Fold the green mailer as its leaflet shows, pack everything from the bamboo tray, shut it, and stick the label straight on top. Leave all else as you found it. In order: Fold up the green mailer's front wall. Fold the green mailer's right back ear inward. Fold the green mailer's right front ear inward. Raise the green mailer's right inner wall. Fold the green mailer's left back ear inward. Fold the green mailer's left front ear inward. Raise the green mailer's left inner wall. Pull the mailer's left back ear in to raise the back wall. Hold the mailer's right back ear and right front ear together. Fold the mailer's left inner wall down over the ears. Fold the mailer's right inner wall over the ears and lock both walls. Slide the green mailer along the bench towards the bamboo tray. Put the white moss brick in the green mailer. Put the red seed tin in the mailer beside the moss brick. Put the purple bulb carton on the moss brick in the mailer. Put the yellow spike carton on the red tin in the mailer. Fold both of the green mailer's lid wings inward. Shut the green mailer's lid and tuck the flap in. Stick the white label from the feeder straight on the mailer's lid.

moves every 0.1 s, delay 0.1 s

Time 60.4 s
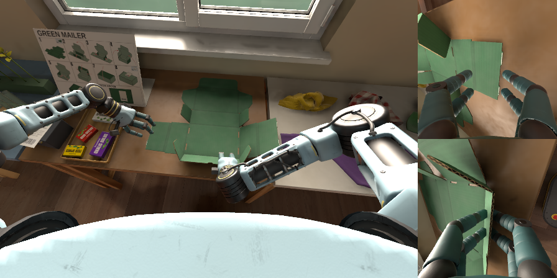C563 R516656307501582557499557418000t518495630i519508630m481506630r481493629e582579296 L435653342553585495416553507050t519533631i519467631m481467631r481533632e390569278 E500562

R504495499501500506500
R507491498501500512500 L501499499
R509489497502500516500
R509490497501500516500 L503499499
R506493497501500512500 L511499500
L520499500500501500500
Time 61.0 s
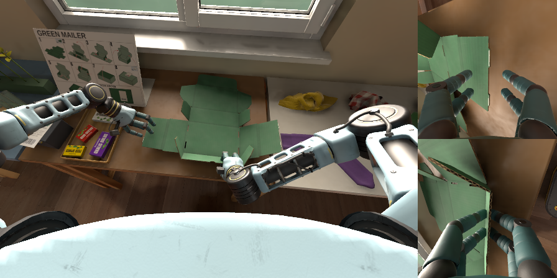C563 R518653306488581558490557419000t518494630i519508630m481506630r481493629e592576293 L435653342553585495416553507050t519533631i519467631m481467631r481533632e390570279 E500562

Rt500511495i501484492m501479487 L527499500
R500500500500499500500 L529499498
R497503500500499494500 L521499498
R494506500499500488500 L514496498
R492509500499500485500 L515483498501500502500
